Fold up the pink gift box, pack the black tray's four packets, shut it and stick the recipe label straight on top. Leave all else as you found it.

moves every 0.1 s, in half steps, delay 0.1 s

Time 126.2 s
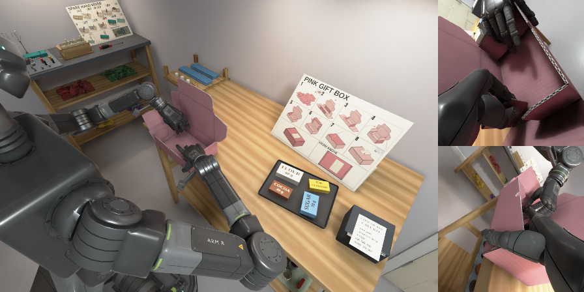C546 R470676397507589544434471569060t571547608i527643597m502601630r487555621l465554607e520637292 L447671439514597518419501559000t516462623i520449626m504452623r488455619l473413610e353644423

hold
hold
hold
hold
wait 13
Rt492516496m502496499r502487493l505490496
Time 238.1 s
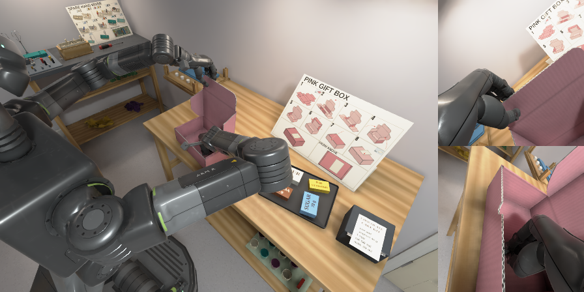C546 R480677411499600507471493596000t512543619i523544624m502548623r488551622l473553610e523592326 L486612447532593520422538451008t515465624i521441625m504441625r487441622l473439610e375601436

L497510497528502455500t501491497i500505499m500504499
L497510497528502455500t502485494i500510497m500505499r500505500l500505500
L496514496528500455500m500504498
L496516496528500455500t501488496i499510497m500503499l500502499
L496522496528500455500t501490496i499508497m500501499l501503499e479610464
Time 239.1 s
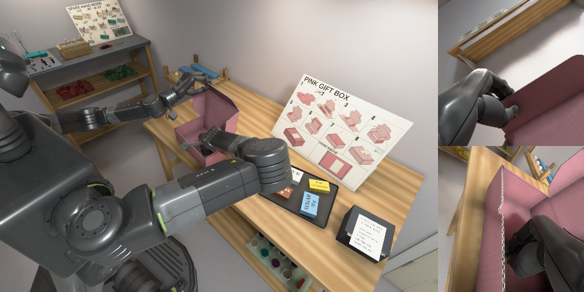C546 R480677411499600507471493596000t512543619i523545624m502549624r488551622l473553610e523592326 L484616445581530550475595484002t515460623i521442625m504444625r487445622l473439610e364650418

Ri503508502m498507504 L512570514510498480500t502499500m500501500e518564435
L527596524506498487500i500504499m500502500e523530466
L528588523502500491500t500498499i500505499l500501500e521508489
L519564515t499505502i501502501m500501500r501499499l499499500
Lm500504498r501500498
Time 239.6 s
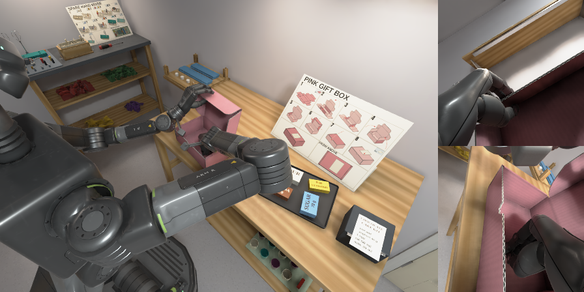C546 R481677411499600507471493596000t511542619i523545624m502549623r487551622l473553610e523592326 L487629447584512552489599494005t516459623i521439626m504438627r486439624l473442609e368657411

Rm498506504 Lt499505502i500505499m501507497r502503498
L507518504497500503500t499503501i500508498m501510496r501506497
Lt499502500i500509497m501512495r501507497
Li499510497m500513495r501508497
R503500503500500500500 L503502503500500500500t500500499i499510496m500514494
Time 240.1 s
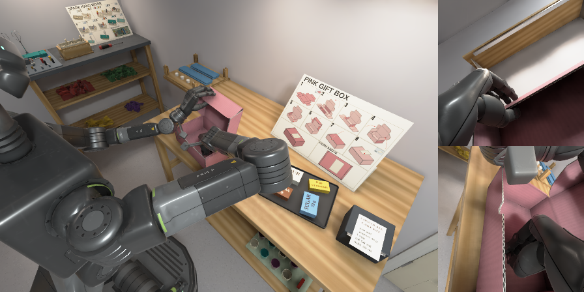C546 R480677411499600507471493596000t511542619i523545624m502549623r487551622l473553610e523592326 L488630448584512552490599494014t515466625i522438627m504436627r487439622l472440609e368657411

Lt500499499i499510496m501514494r501508497
R503502503i502506502m498505504 Lt500498499i500509497m501514494
Rt501500501i500503501 Li500508498
Rt501502501 Lt500498500
Rt502506500i498498500m499503502 Lt500498500m501511495r500503499
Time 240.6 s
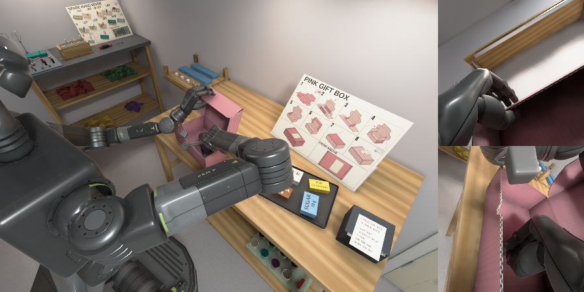C546 R481676412499600508471492595000t511541620i524549625m501551625r487551622l473553610e523592325 L488628448585510552491599495008t515465624i522443625m504442626r488444620l472440609e368656411

R500508497t504519494i498491496m499500500 L502516504t500497500
R501520490496500502500t505528487i497485493m500496498 L502528504495498506500i499506498m501511495r500502500
R501532484493500502500t505524488i496487493 L503540506492498509500
R502532483t503511495i500492497m499498500 L503542506m500512494r500502500
Rt504503499i505497500m500499502 Li499508497
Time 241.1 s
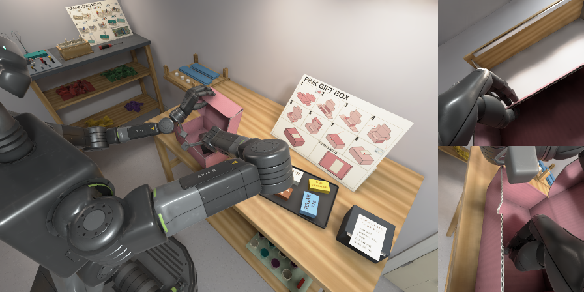C546 R481676411499600508471492595000t511552619i520547624m501553625r487551622l473553610e523593325 L488630448584512553489599494011t515465625i521440627m505437627r488440623l472440609e368657411

R501532487t502494501i504502501m500501502 Lt500497499i499510496m500517492r500506498
Rt500491502i501504501m500501503 Lt500496499m500519491r500507497
Li499512495m501520490
L500528506492498506500t501496499m502521489r501508497
L497518500492498506500r501503499
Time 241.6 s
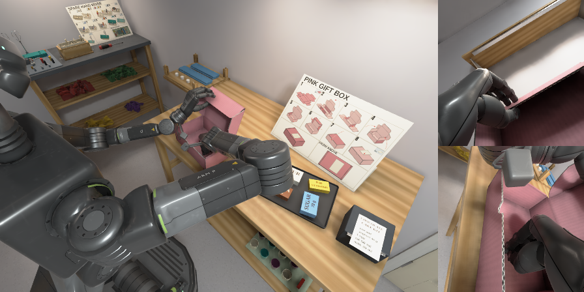C546 R481676411499600508471492595000t511547619i523546624m501553624r487551622l473553610e523593325 L488632448584513552488599494006t515465625i521445624m504442625r487444621l472440609e368657410

L497516494493500507500i500505498r500501500
L495518493493500507500t500494498i500504499r500499500
R501532487492502503500 L498518493493500507500t500493498m499515493
Ri502505502 Lt500492498i500503500r500499500
Rt500497501m499502503 Lt500491498i500502500r500499501
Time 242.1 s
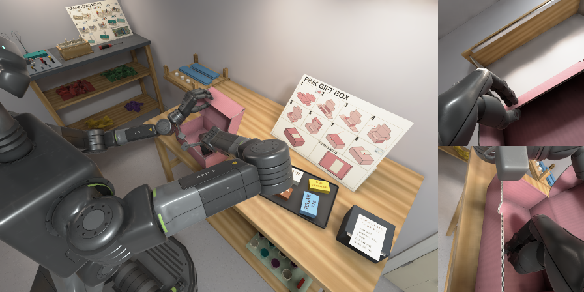C546 R481676411499600507471493595000t511546619i523546624m501552624r488551622l473553610e523593325 L486632446583517553486599491008t515467625i521446624m507442625r488444621l472440609e366659409

R501532484 Lt500490498m498515493r500498501
Lt500490497i500502499
R501532484t500497501 L504514501t500492497i500499499m498514493r500496500l500497500
L499506499499500501500t501499497i500492500m497507494r500491500l500492500
Rm500501503 L493494496500500497500t502507498i499487500m496501495r500491500l500491500
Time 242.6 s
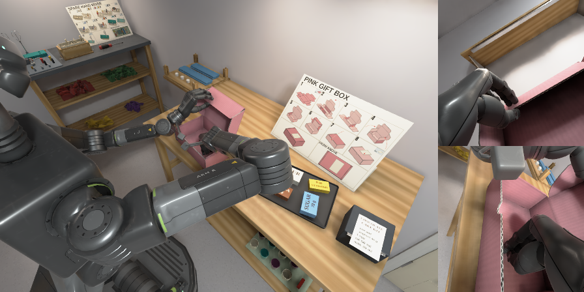C546 R481676411498600507471493596000t511546619i523547625m501552624r488551622l473553610e523592325 L486632446584517552486599491008t514466624i521444624m505441625r488440622l472438609e366659409

L487484496501500493500t502509498i500485500m497499495r500490500l500490500
Rt501498501m500501502 L486478498t501510500i500491501m498498498r500495500
Ri501503501 L483476495497498503500t500507502m498495501r500496500
Rm500500502 L480474490492498512500m499495501
L479470484489498515500m499494501
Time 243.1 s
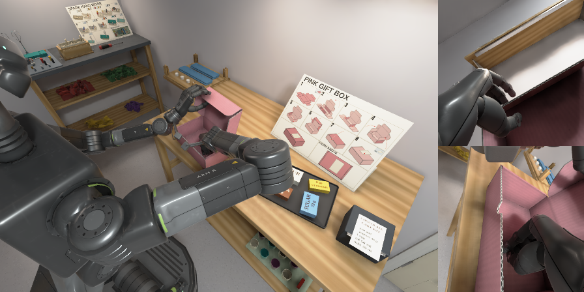C546 R481676411498600507471493596000t512545620i523547625m501553624r487551622l473553610e523592325 L482627444584516552487599491029t515477624i521428626m501437621r487429622l472426609e362661407

Rt501499501i500503501 L477468481488500516500m500494502
L468462473487500520500m501495502
R501530487 L456458462486500525500m502496503
R500522494 L448462456487500523500m502497502
R500512500m500499502 L448470456488502519500m502498502e457444544
